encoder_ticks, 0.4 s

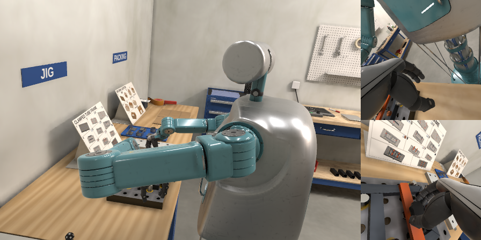R joints 43 47 -51 89 23 -73 71, 546 -369 104, 2 -1 -100, 84 -55 2, 37, tips 14 20 124, 24 72 126, 6 72 125. L joints 82 36 -100 109 109 -55 -62, 319 62 163, 0 -1 -100, 55 83 0, 54, tips 16 -12 125, 24 -80 125, 6 -81 125. Torso joints 429. Base. Camera -39 835 733, 33 -89 -30, -92 -37 10
2540,2580,1467,3059,2306,1219,2852,37,14,20,124,24,72,126,6,72,125,2983,2460,907,3289,3291,1418,1339,54,16,-12,125,24,-80,125,6,-81,125,429,0,0,2048

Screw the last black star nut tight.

2540,2580,1467,3060,2306,1219,2852,46,14,16,124,24,78,126,6,77,125,2983,2460,907,3289,3291,1419,1339,54,16,-12,125,24,-81,125,6,-81,125,429,0,0,2048
